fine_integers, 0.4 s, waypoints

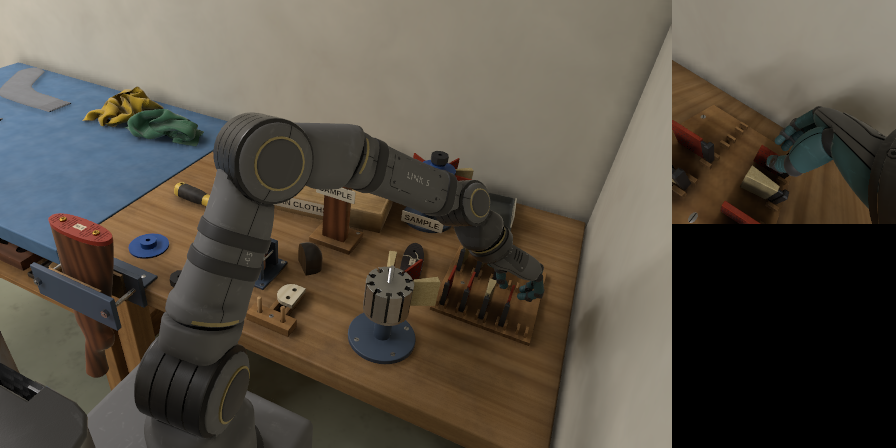R 494 -300 71, 34 1 -94, -1 -100 -1, 18, tips 13 24 105, 17 54 105, 4 54 105. Base. Camera -220 -282 636, 75 32 -58, 44 -90 6
49433,-29960,7139,-30828,129,-5458,1764,1281,2406,10466,1748,5421,10541,365,5439,10530,0,0,0

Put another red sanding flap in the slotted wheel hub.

49613,-29873,5539,-30825,131,-5452,280,1288,3220,10472,1747,4526,10552,366,4637,10539,-8,0,5
